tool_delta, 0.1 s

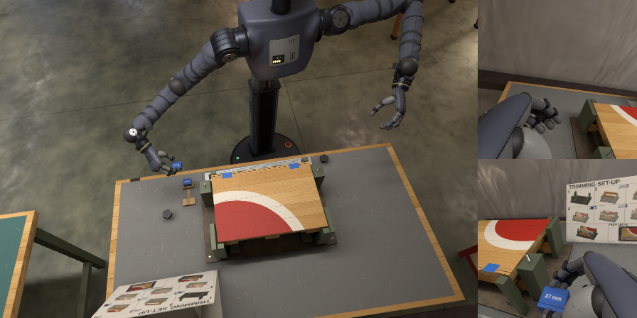R -327 1120 636, 71 69 10, 14 -1 -99, 27, tips 15 25 124, 24 68 125, 6 68 125, -10 43 56, -22 42 51. L 499 946 720, -69 67 -28, -37 0 93, 50, tips 15 -14 124, 21 -79 125, 4 -79 125, -13 -80 121, -28 -82 110. Base. Camera 1339, -4 86 51, 100 5 0

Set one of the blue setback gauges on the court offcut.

R499510503501500501485t502526491i498486496m499486495r500500500l501499501 L497489504499500499499t500500500i500499500m500500500r500499500l500501500 B502500500
